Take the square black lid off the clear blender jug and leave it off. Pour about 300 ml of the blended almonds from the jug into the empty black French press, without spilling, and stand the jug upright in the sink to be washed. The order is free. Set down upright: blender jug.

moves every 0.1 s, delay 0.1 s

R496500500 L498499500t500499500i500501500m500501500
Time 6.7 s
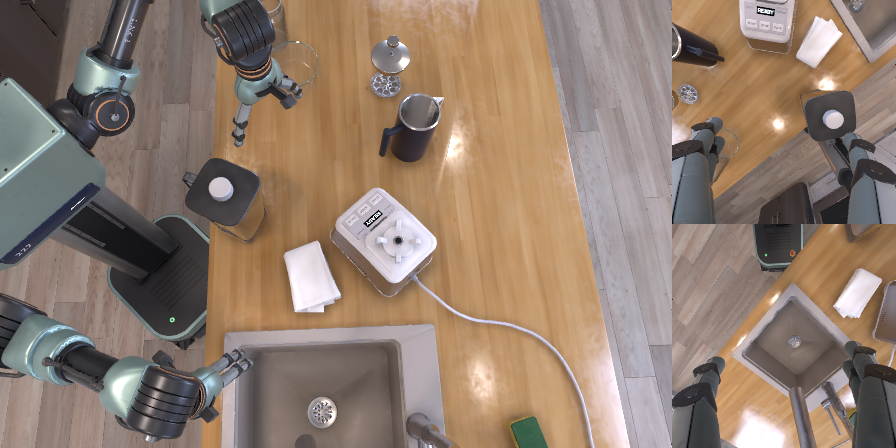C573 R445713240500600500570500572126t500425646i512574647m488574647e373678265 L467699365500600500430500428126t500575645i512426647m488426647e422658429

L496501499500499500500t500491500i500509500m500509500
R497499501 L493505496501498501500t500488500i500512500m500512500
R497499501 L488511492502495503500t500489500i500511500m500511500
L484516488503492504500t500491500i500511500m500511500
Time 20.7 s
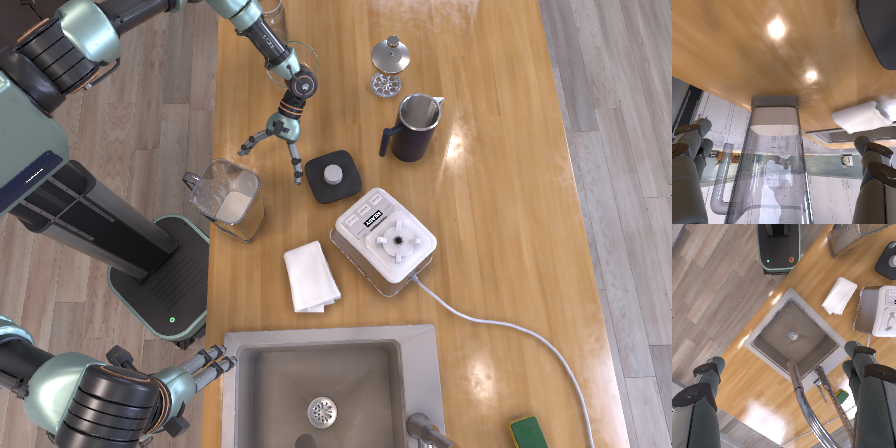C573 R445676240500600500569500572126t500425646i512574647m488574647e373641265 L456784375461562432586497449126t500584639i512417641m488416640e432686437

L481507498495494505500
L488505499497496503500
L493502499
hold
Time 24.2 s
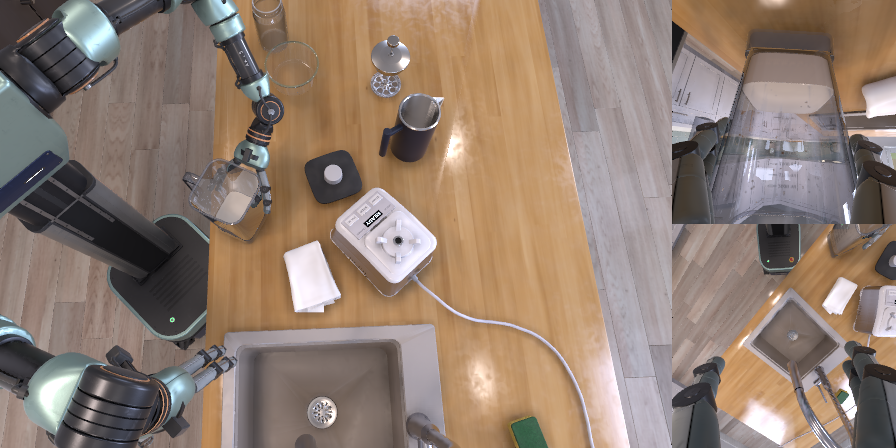C573 R445676240500600500570500572126t500425646i512574647m488574647e373641265 L439781354463555425590500456126t500580643i512437647m488425646e427689440

Lt500473508i500515502m500518505
Lt500461508i500526502m500528506
Lt500462505i500533501m500528505
Lt500465503i500536500m500526503
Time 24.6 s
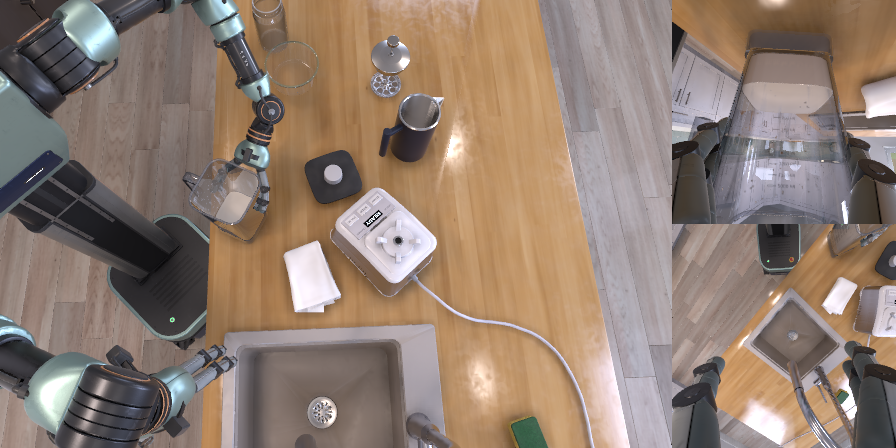C573 R445676240500600500570500572126t500425646i512574647m488574647e373641265 L439781354463555425590500456114t500568647i512438647m488434648e427689440

Li500537500m500526503
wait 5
L497497499
hold
hold
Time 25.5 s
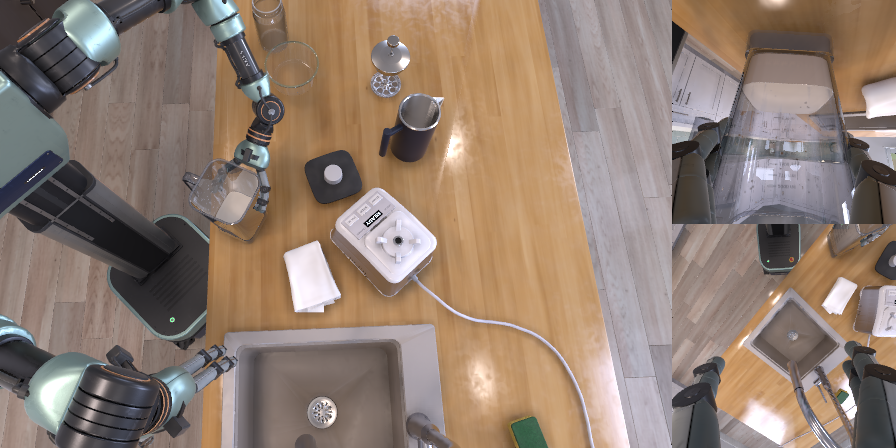C573 R445676240500600500570500572126t500425646i512574647m488574647e373641265 L439781354463555425590500456113t500568647i512439647m488436648e427689440

hold
L499496500499500500500
L500495500498500500500
L501493499497500501500
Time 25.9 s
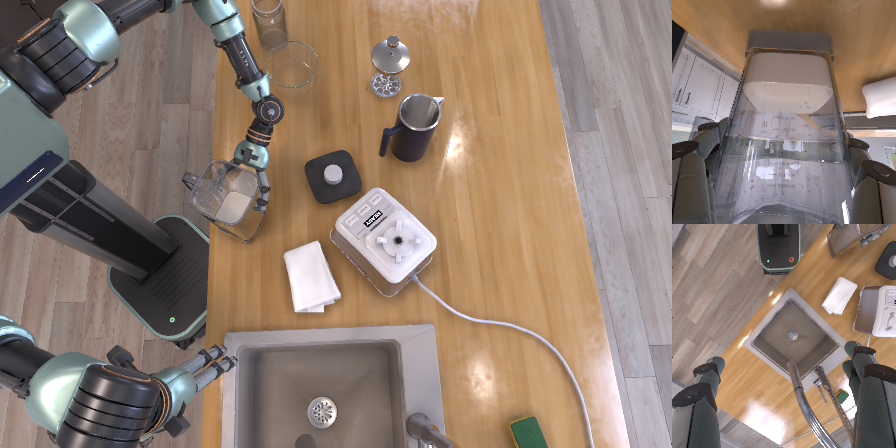C573 R445676240500600500570500572126t500425646i512574647m488574647e373641265 L439780354463555425590501456113t500568647i512439647m488436648e427689440

L502490499496499502500t500467503m500524503
L505487498495499502500
L507485497494499502500
L511480494493498503500
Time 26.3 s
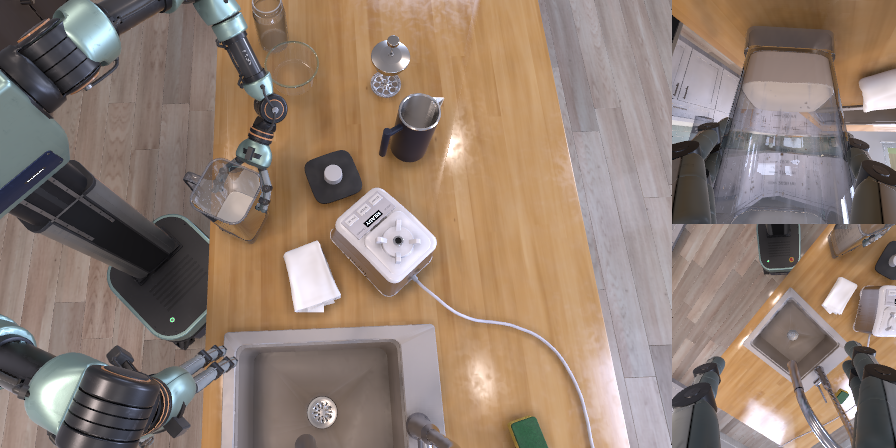C573 R445676240500600500570500572126t500425646i512574647m488574647e373641265 L441778354462550422590500457113t500568646i512439647m488436648e428689440

L513476491492496503500
L517474488490495504500
L519472486489495505500
L522469483489493505500i500538500
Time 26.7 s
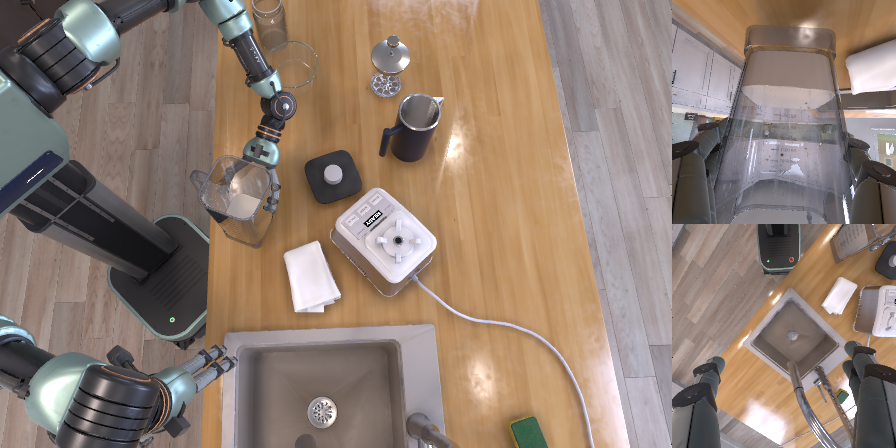C573 R445676240500600500570500572126t500425646i512574647m488574647e373641265 L449768348465538414593500462113t500568646i512439647m488436648e429689438

L524468482490492504500
L527467482489491504500
L530466482488490505500
L531467484489489505500
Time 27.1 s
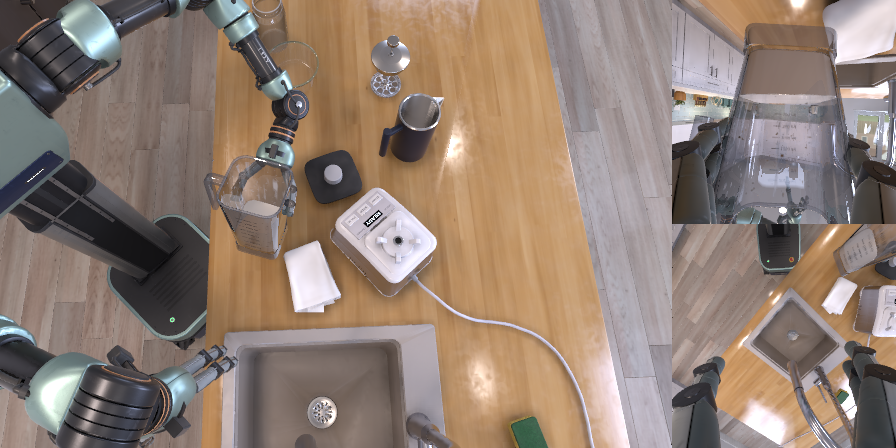C573 R445676240500600500570500572126t500425646i512574647m488574647e373641265 L459757341472525407596502471113t500568646i512439647m488436649e430690437

L533466485489488505500
L534467488489488505500
L534469492489488505500
L536471495489487505500
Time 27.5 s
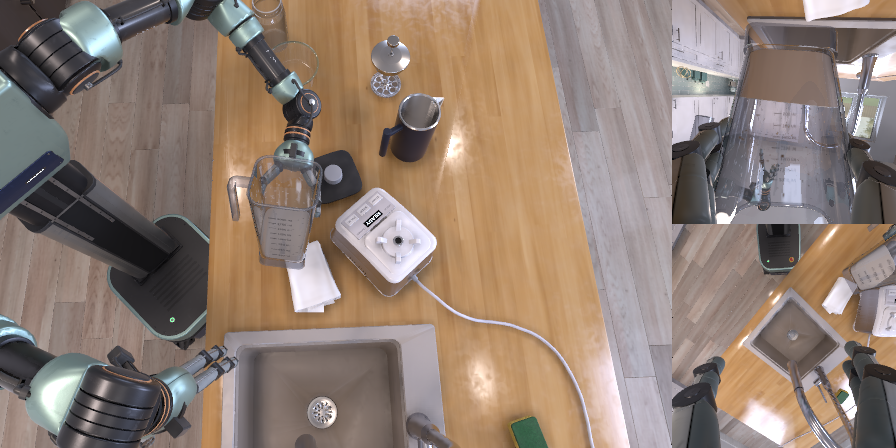C573 R445676240500600500570500572126t500425646i512574647m488574647e373641265 L474744334486509401599506487113t500568646i512439647m488436649e431694435

L537473497490487506500
L537476500490486506500
L537479503490486506500
L538481507491485506500
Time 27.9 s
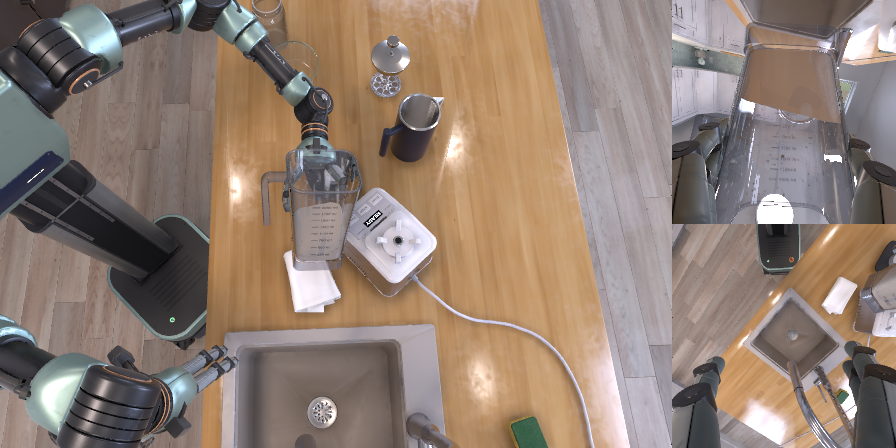C573 R445676240500600500570500572126t500425646i512574647m488574647e373641265 L492733332505496400599514504113t500569646i512440647m488437649e431699433

L538484509492485506500
L538488512492485506500
L536491513492486507500t500467504m500521503
L534495515492486507500
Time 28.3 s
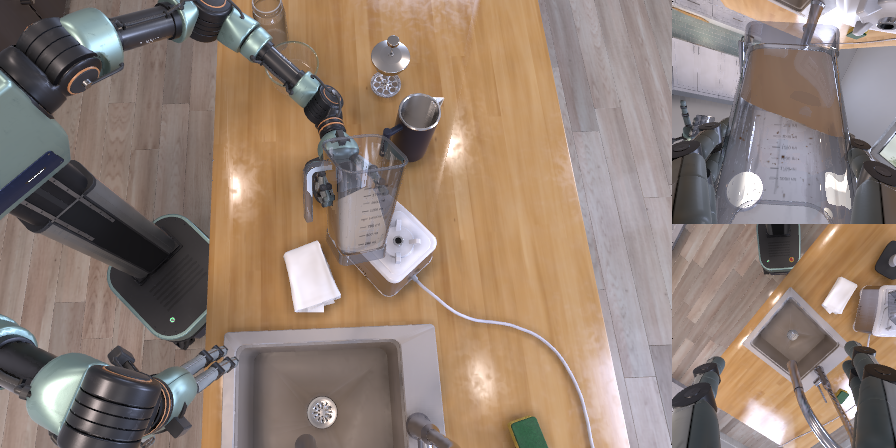C573 R445676240500600500570500572126t500425646i512574647m488574647e373641265 L511728336527487405594526523113t500569646i512440647m488437649e431704430

L534497517493485507500
L532500518493485507500
L531502519493485507500
L529506521493485508500
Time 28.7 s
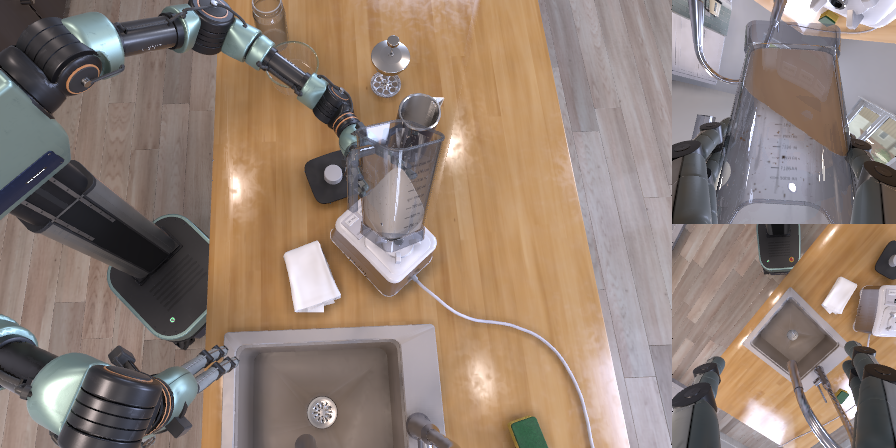C573 R446676240500600500570500572126t500425646i512574647m488574647e373641265 L527728342548483414583539539113t500570646i512441647m488438649e431709426

L526507520493486508500
L525510521493486509500
L524511521493487509500
L522514520493487508500
